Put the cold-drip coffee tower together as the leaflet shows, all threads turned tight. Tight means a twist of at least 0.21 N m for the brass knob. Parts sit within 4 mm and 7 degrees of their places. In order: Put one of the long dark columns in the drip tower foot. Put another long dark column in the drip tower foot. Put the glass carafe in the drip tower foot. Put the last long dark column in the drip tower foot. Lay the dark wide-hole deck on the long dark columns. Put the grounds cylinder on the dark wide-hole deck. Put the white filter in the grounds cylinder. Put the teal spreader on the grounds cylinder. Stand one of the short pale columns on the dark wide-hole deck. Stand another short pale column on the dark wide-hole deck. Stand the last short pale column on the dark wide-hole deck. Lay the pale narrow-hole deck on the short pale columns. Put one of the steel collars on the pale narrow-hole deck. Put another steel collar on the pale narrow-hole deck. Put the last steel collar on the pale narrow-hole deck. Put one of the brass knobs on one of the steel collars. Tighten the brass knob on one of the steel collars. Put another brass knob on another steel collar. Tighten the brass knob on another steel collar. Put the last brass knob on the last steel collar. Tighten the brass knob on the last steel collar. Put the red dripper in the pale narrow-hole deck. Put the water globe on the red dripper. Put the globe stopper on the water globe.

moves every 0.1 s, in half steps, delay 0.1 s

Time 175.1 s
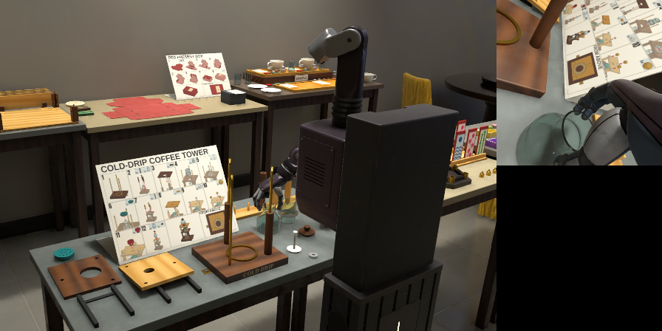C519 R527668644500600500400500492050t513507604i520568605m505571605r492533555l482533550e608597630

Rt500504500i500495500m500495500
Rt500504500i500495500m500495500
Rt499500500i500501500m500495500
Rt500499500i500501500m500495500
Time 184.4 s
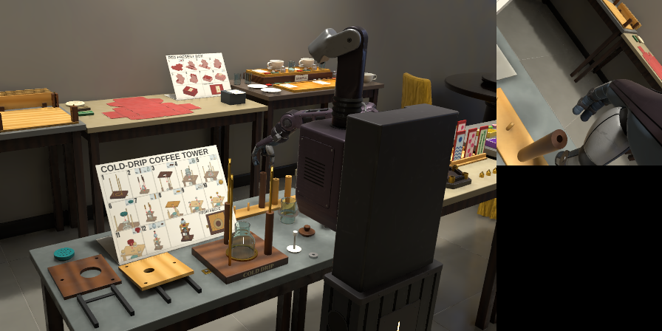C519 R522644685500600501418499558047t513510605i520569605m506569605r492534555l482533550e594586633

hold
R497496496
hold
R499496496
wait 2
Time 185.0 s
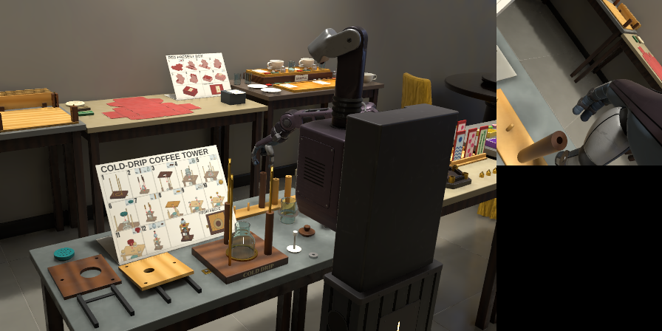C519 R522644685500600501418499558047t513510605i520569605m506569605r492534555l482533550e594586633

hold
R502528498t500505500i500495500m500495500e494510501
R503554495e490522502
R503566495i500495500m500495500
R501554496t500504500i500495500m500495500
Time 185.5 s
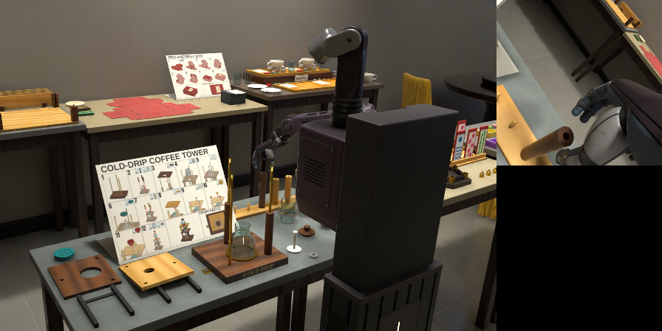C519 R523651685500600501418500558039t513514605i520565605m506565605r492534555l482533550e593590633

R500532498t500505500i500495500m500495500
R500510498500500500500i500495500m500495500
Rt500505500i500495500m500495500
Rt500505500i500495500m500495500
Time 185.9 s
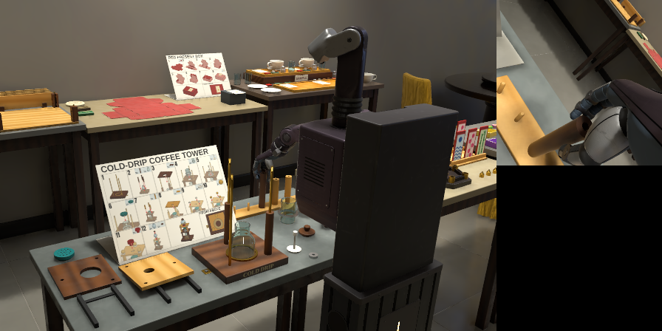C519 R523657685500600500418500558028t513518605i520559605m505559605r492534555l482533550e592592633

Rt500506500i500495500m500495500
Rt500505500i500495500m500495500
Ri500494500m500495500
Rt500504498i499498499m500499499
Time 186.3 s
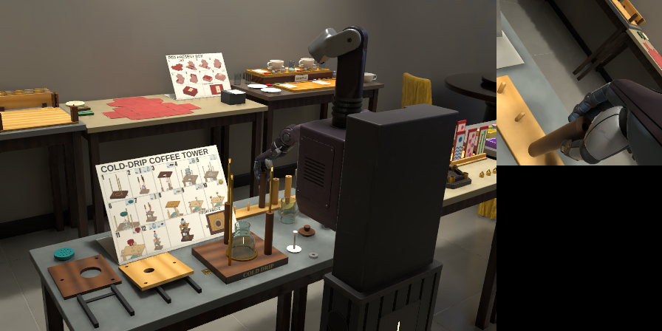C519 R523657685500600500418500558019t513523605i520554606m505554605r492534555l482533550e592592633

Rt501509497i499497498m500498498r500500499l500500499
Rt501514496i499496498m500497498r500500497l500500498
Rt501512497
Ri499494499m499496499l501500498
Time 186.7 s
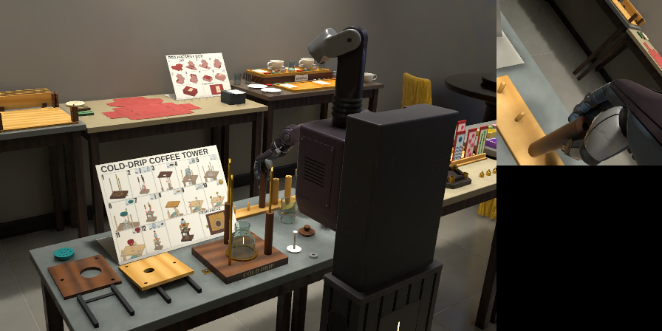C519 R523657685500600500418500558017t513524604i520554605m506554605r492534553l482533549e592592633

Rm499495498r500500498l501500498
Rl501499499
Ri499494498l501499499
Rt501510498m500496499l501499499
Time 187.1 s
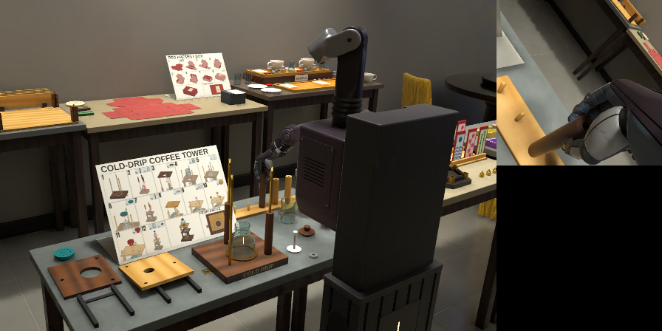C519 R523657685500600500418500558016t513524604i520554605m505553605r492534551l483532546e592592633

hold
hold
hold
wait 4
R499468496
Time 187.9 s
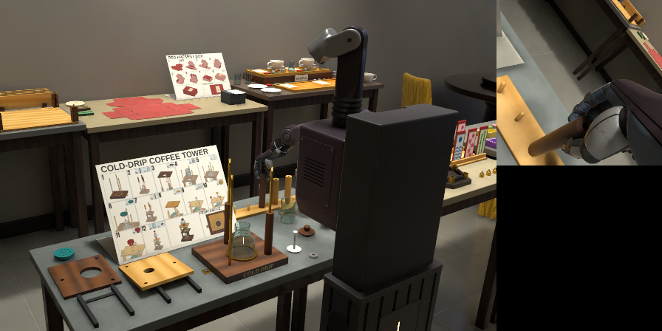C519 R523657685500600500418500558016t513524605i520554605m505553605r492534551l483532546e592592633

R497436496
R496406491
R492396479
R484388458e522430496
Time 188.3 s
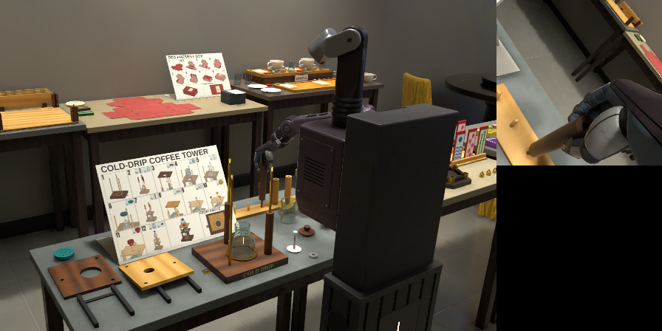C519 R522646684500600500418500558016t513524605i520554605m505553605r492534551l483532546e594587633

R472388436500502500500
R467390417
R463396409500504498500
R463400405
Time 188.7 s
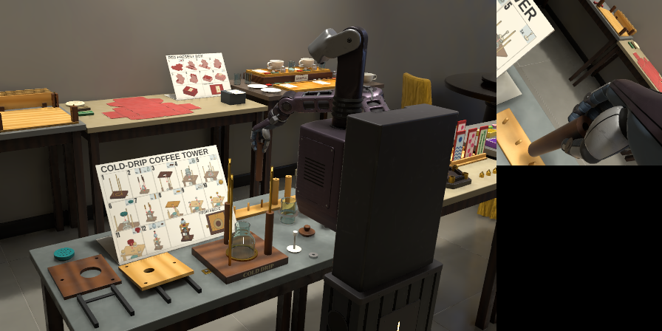C519 R518624673500600501419499559016t513524605i520554605m505553605r492534551l483532546e598573632

R460402404498502500500
R458406400498502500500e479440485
R457408398498504500500e470434481
R457410396500504498500
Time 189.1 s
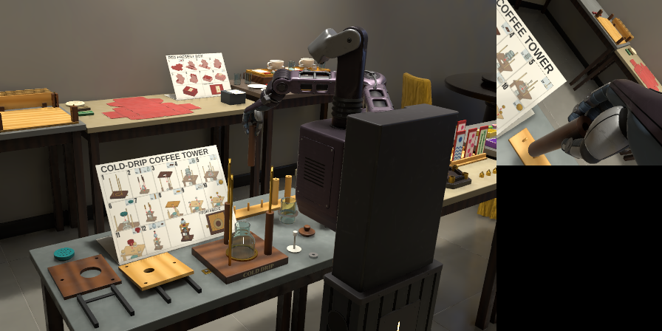C519 R509602652500600501421499561016t513524605i520554605m505553605r492534551l483532546e594558628

R459414396500504498500
R456416392
R456422392500502500500e453422454
R458436400500504500500e456422447
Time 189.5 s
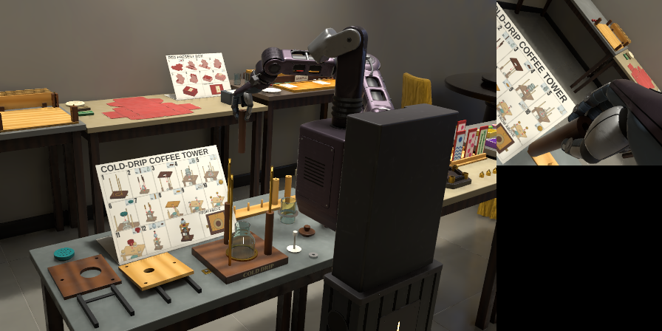C519 R501587633500600501422500563016t513524605i520554605m505553605r492534551l483532546e587549624

R463450409e461426444
R474478434498502500500e473454460
R482498457
R492508479
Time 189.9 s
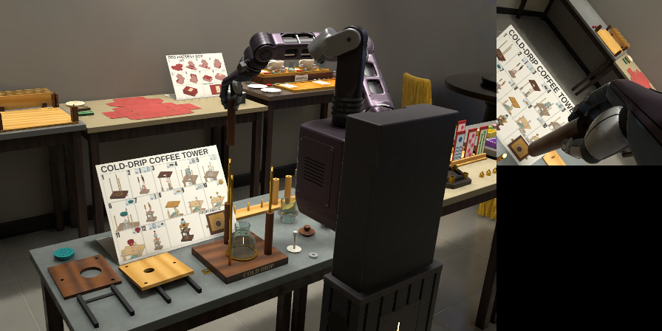C519 R494577614500600500424500565016t513524605i520554605m505553605r492534551l483532546e578534613

hold
hold
hold
hold
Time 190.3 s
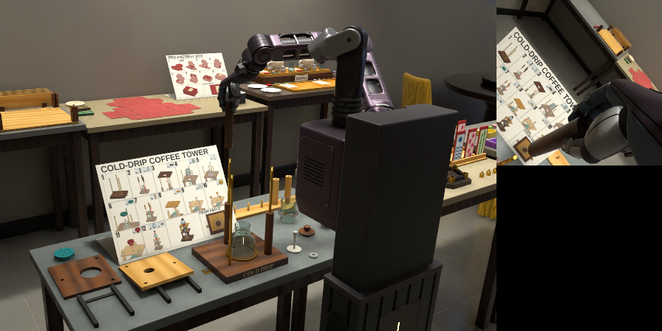C519 R493578613500600500424500564016t513524605i520554605m505553605r492534551l483532546e578534613

B498503498
B492510491
B483521482
B475532472
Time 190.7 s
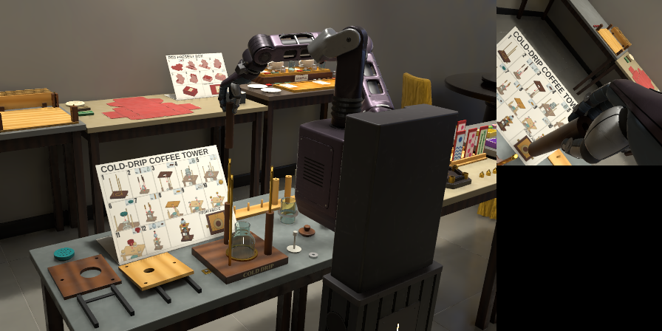C519 R494578613500600499425501566016t513524605i520554605m505553605r492534551l483532546e578534611

B468542465
B463548459
R498500498 B461552456
B461552455
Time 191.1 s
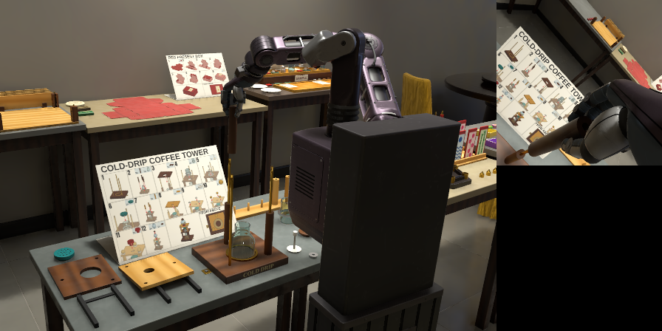C519 R497578595500600500433500574016t513524605i520554605m505553605r492534551l483532546e581534584

B463549458
B466545461
B472537468
R498500500 B479527477
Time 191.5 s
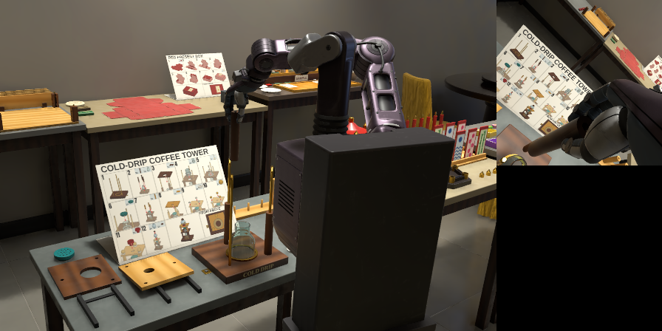C519 R498578582500600500441500580016t513524605i520554605m505553605r492534551l483532546e581534565

B487515487
hold
hold
hold
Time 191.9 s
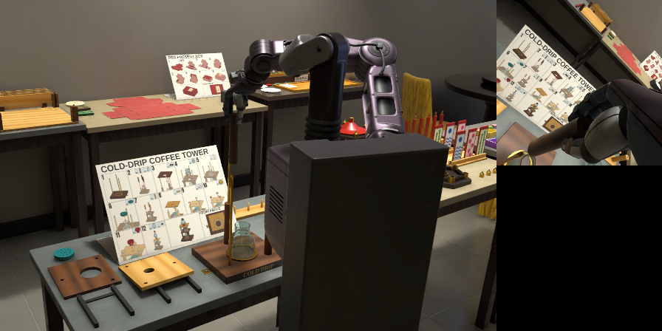C519 R498578577500600500443500582016t513524605i520554605m505553605r492534551l483532546e580534555

hold
hold
hold
hold
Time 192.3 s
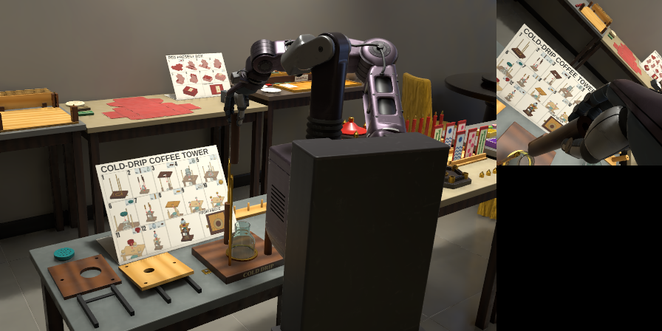C519 R498578578500600500443500582016t513524605i520554605m505553605r492534551l483532546e580534556

hold
R498472498
R497448496e496478480
R497446494e495472474
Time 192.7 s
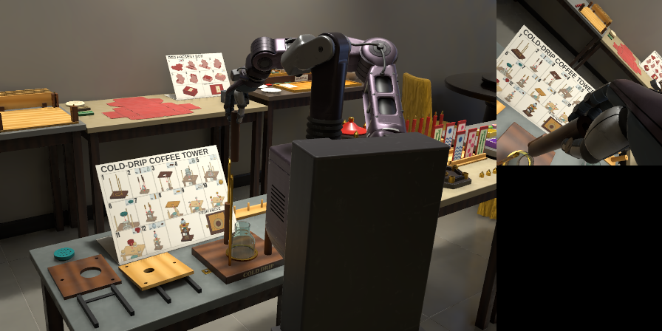C519 R498573578500600500443500582016t513524605i520554605m505553605r492534551l483532546e580532554

R495470495e494480481
R491514496e495496497
R491554496e496508509
R493568497e497514515
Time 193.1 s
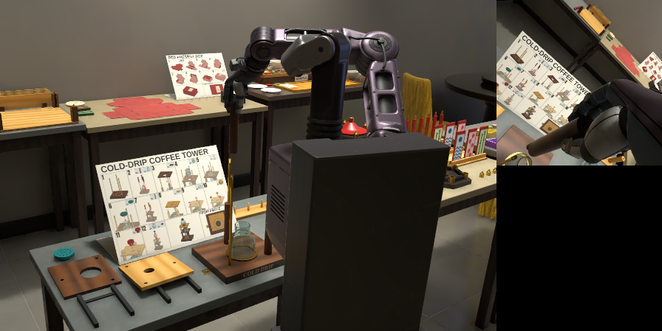C519 R497574577500600500443500582016t513524605i520554605m505553605r492534551l483532546e579530552

R495552497e498514513
R497530496e499508506
hold
hold
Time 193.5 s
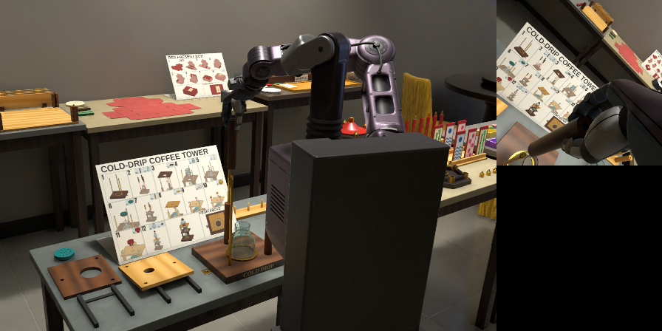C519 R497582577500600500443500582016t513524605i520554605m505553605r492534551l483532546e578532554

hold
R499500496
R499500492
R500500488
R499500486
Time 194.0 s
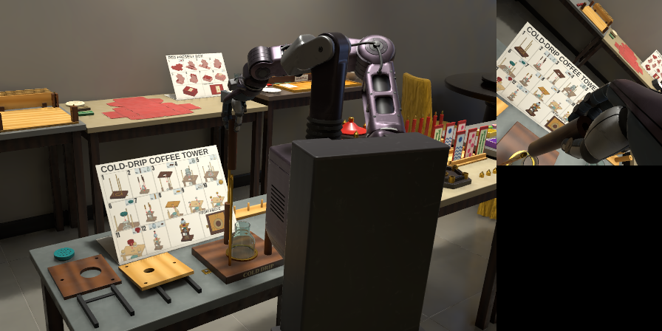C519 R497582576500600500443500582016t513524605i520554605m505553605r492534551l483532546e578532554

R499500486
R499500486
R500502488
R499506492
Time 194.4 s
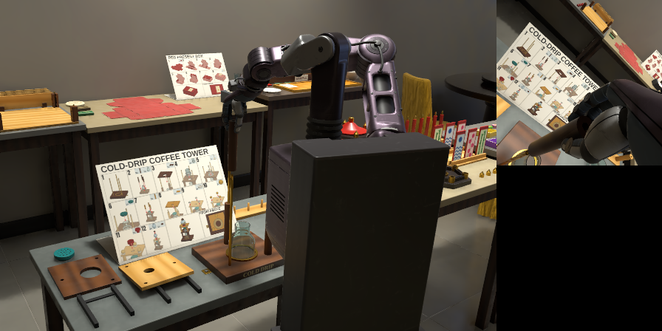C519 R497582574500600500443500582016t513524605i520554605m505553605r492534551l483532546e579531553

R499508496
R500510498
R500508498
R498508498
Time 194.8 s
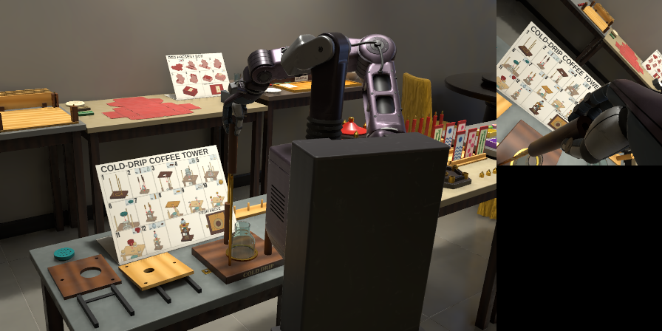C519 R497584573500600500443500582016t513524605i520554605m505553605r492534551l483532546e579532554

R498508498
R497510496
R499510496
R500510498
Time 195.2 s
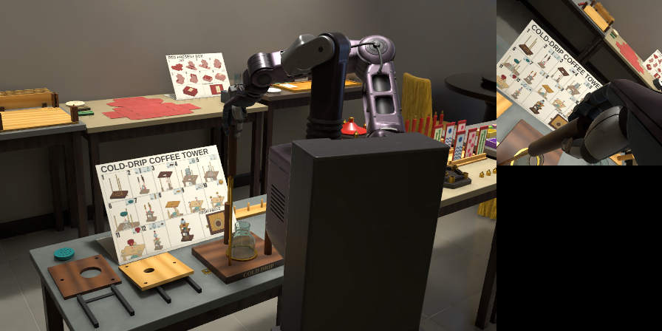C519 R497586573500600500443500582016t513524605i520554605m505553605r492534551l483532546e578532554

R498510498
R498512498
hold
R500504498
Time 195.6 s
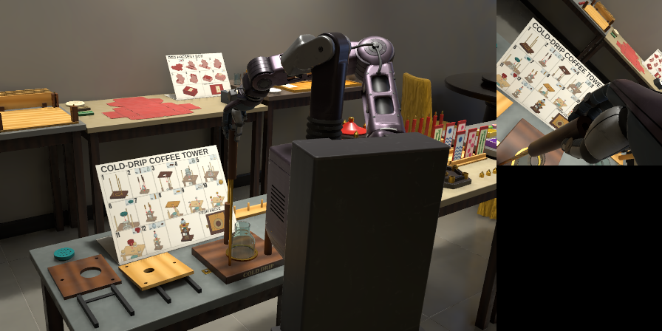C519 R497588573500600500443500582016t513524605i520554605m505553605r492534551l483532546e578533555

hold
hold
hold
R495526495t500505499i499498500m501498500r500500504l499501504
R495552495499500504500t501510498i499496499m500496499r500501502l499501502e494514513
